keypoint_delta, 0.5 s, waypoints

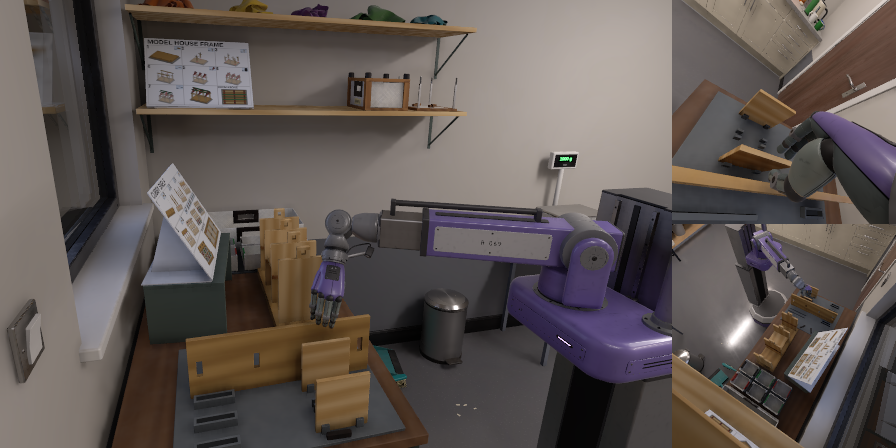R 3 561 973, -12 99 8, -6 7 -100, 24, tips 15 28 122, 20 67 123, 4 67 122, -12 68 119, -28 70 108. Base. Camera 757, 1 31 95, 100 -3 0

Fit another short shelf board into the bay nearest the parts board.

R513519471463485525490501521t500500500i500500500m500501500r500500500l500499500 B500500500
